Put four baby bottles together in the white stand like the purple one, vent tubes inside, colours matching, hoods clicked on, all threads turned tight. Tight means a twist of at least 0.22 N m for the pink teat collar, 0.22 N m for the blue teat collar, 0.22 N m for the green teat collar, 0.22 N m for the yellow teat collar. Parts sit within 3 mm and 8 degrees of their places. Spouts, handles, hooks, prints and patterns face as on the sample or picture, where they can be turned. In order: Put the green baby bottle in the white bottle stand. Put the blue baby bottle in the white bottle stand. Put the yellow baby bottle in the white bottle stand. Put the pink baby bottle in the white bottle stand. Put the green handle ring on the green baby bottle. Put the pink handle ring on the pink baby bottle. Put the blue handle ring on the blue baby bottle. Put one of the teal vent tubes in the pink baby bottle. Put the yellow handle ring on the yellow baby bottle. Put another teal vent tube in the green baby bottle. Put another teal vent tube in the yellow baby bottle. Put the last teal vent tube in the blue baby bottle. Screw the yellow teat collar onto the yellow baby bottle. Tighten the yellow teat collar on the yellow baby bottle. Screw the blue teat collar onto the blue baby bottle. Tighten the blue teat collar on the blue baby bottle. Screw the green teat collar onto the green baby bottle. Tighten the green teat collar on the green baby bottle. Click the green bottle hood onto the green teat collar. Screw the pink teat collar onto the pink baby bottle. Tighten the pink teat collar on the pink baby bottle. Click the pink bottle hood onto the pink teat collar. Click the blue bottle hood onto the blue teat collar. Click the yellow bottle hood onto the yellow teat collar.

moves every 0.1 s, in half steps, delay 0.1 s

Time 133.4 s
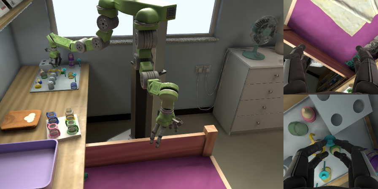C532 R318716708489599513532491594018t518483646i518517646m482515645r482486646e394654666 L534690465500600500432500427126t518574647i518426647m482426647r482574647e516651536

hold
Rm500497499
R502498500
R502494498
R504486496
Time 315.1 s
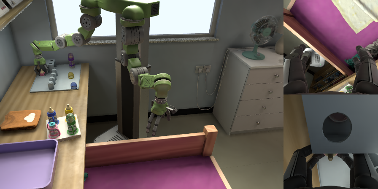C532 R288734700500600500598500520031t519476646i518523646m482522646r482476646e356648672 L528690486500600500442500418126t518574647i518426647m482426647r482574647e501654553

R502498500t500506498i500490497m500492497r500509497
R502492500
R502486500
R500476500m500492498
R502470500
R502468500
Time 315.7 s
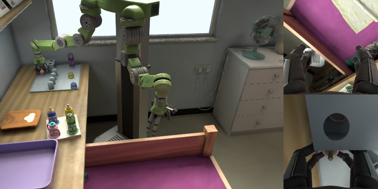C532 R288731700500600500598500520031t519476646i518523646m482523646r482476646e357648672 L528690486500600500442500418126t518574647i518426647m482426647r482574647e501654553

R504474500
R502484500
hold
hold
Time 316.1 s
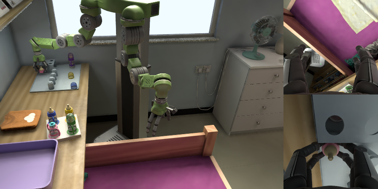C532 R288726700500600500598500520031t519476646i518523646m482523646r482476646e358647672 L529690486500600500442500418126t518574647i518426647m482426647r482574647e501654553

hold
R502488500
R504474498500498500500
R505456492500496500500
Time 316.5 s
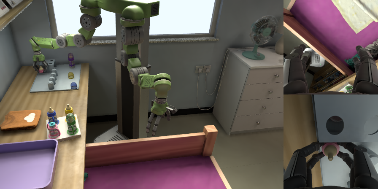C532 R288726700500600500598500520031t519476646i518523646m482523646r482476646e358647671 L528689486500600500442500418126t518574647i518426647m482426647r482574647e501654553

R506444480500492500500
R512446453500480500500t500507498m500491497r500510497
R518458423500468500500t500508498i500487496m500489497r500512497
R521472405498462500500t500510497i500485495m500487496r500514496
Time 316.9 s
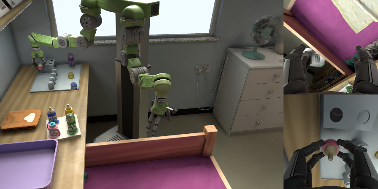C532 R289716695500600500596500527031t519476646i518523646m482523646r482476646e361646668 L528689486500600500442500418126t518574647i518426647m482426647r482574647e501654553

R520478401498460498500
R520482401500460498500m500487496
R519482403500460500500
R521482403498460500500
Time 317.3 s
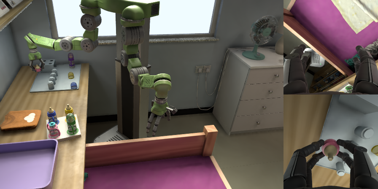C532 R293710675500600501585500553031t519476646i518523646m482523646r482476646e369648658 L529690486500600500442500418126t518574647i518426647m482426647r482574647e501654553

R519480403498460498500
R519482403498460498500
R521482403498462498500t499508498i501487496m501490497r501512497
R521482403498462500500t499509497i501486495m501488496r501513496
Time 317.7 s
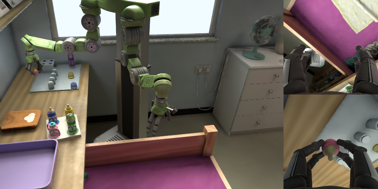C532 R297706654500600500565500576031t519476646i518523646m482522646r482476646e374648650 L529690486500600500442500418126t518574647i518426647m482426647r482574647e501654553

R519482403500460500500t499510497i501485495m501487496r501514496
R521482403500460500500t500508498i501487496m501489497r501512497e515484467 Le500502500
R523482405498460500500i501488496
R525480406498460500500t500509497i501487496m501489497
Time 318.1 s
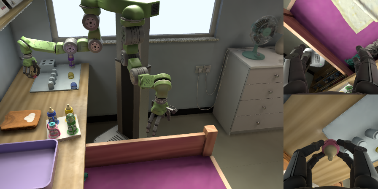C532 R302702630499600501537499593031t518476646i518523646m482523646r482476646e378646642 L529689486500600500443500418126t518574647i518426647m482426647r482574647e501654553

R529482406498462498500t500510497i501486496m501488497r501514496
R529480406498462498500m501488497r501514496
R533482408498462500500i501485495m501487496
R535480410498460500500i501485495m501487496e510502469
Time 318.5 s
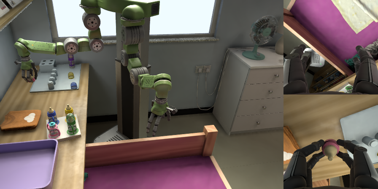C532 R308699612500600500513500599031t519476646i518523646m482523646r482476646e381643636 L529690486500600500442500418126t518574647i518426647m482426647r482574647e501654553

R541482411500460500500
R543482413500460500500t500508498i501487496m501490497r501512497
R547480415498462500500t499507498i501489497m501491498r501510497
R549480415498462498500i501490497m501492498r501509498e510498469
